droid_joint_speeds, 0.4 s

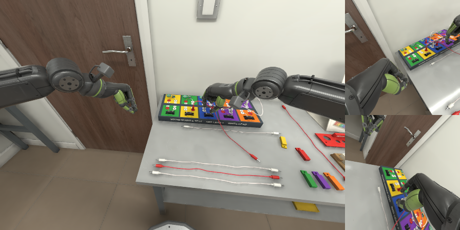R joints 103 49 -97 108 82 -42 18, 528 -96 138, 20 14 -97, 66 71 24, 10, tips 15 29 124, 15 65 125, 6 44 74, -10 40 66, -21 39 60. L joints 124 66 -116 117 93 -48 53, 469 193 154, -5 -39 -92, -99 13 0, 0, tips 14 -38 123, 19 -49 125, 6 -44 69, -10 -41 61, -21 -40 55. Torso joints 242. Base. Head 6 42. Camera 105 9 468, 74 7 -67, 10 -100 0

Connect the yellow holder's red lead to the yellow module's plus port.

[0.16, 0.16, -0.04, 0.34, -0.32, -0.37, 1.46, 0.90, 0.000, 0.000, 0.000, 0.000, 0.000, 0.000, 0.000, 0.000, 0.000, 0.000, 0.000, 0.000, 0.000, 0.000, 0.000, 0.02, -0.26, 0.02, 0.11, -0.33, -0.05, 0.68, 1.00, 0.000, 0.000, 0.000, 0.000, 0.000, 0.000, 0.000, 0.000, 0.000, 0.000, 0.000, 0.000, 0.000, 0.000, 0.000, 0.000, 0.000, 0.000, 0.000, 0.00, 0.00]
